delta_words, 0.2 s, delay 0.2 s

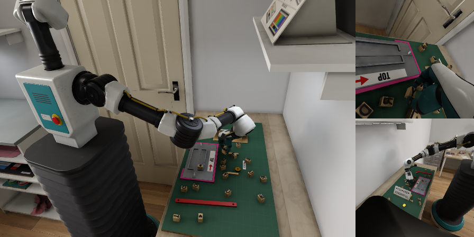R 178 733 863, 1 100 0, -50 1 86, 9, tips 15 30 124, 16 64 125, 7 44 64, -10 41 57, -22 41 51. Base. Camera 789, -4 52 85, 100 9 0

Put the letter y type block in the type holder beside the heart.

R left 33 up 22 away 53 cw 16 tipleft 1 close 9t501511497i501489497m500501499r500503498l500500500 B500500500
